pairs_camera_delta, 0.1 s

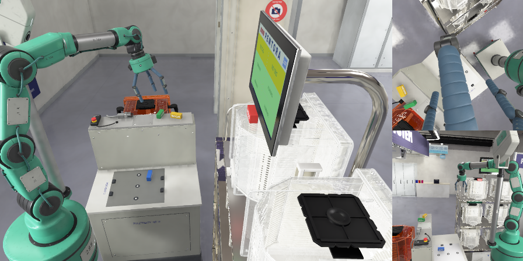R -204 -173 1380, 31 85 43, 8 43 -90, 128. Camera 988, -1 -84 -54

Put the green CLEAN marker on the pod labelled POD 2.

position x=-2 y=-4 z=+57 rotation rx=-0.3 ry=+0.3 rz=-2.3
